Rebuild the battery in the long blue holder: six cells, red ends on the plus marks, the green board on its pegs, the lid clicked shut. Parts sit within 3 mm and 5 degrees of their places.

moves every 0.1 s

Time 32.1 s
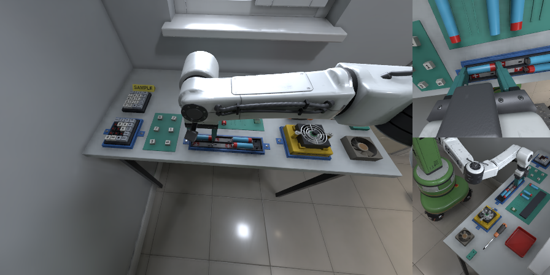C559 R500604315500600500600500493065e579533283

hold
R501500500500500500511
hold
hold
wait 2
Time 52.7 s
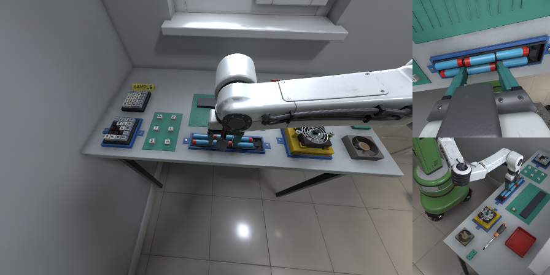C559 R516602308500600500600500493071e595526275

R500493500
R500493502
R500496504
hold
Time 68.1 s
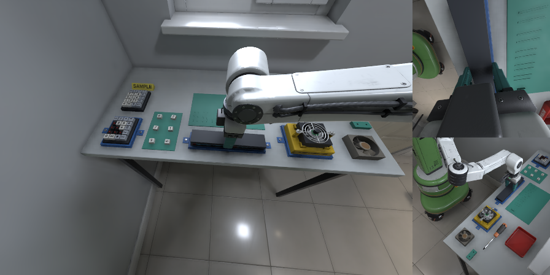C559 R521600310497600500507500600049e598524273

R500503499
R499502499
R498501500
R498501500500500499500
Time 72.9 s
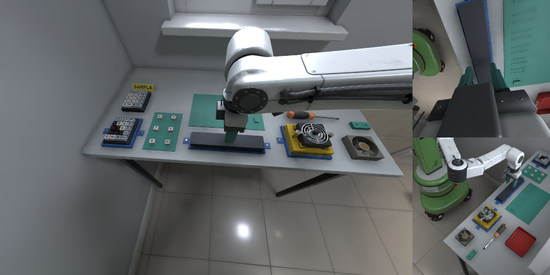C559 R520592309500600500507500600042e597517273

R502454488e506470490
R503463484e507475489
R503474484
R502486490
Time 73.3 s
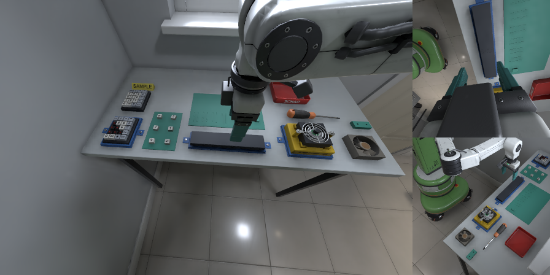C559 R522573303500600500507500600070e600506268

hold
hold
hold
hold
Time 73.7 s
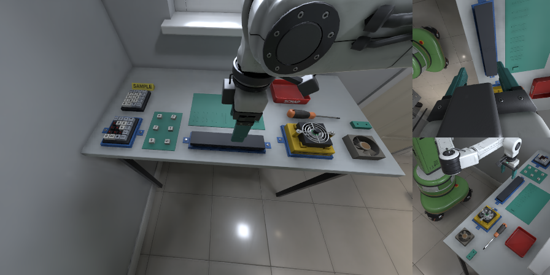C559 R522572303500600500507500600070e600505268

hold
hold
hold
hold
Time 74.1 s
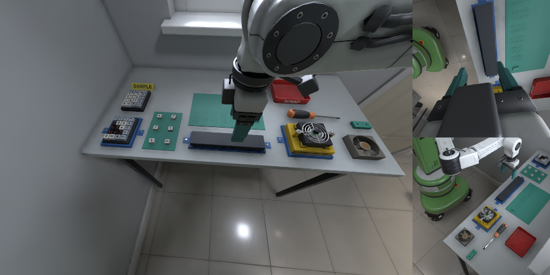C559 R522572303500600500507500600070e600505268

done
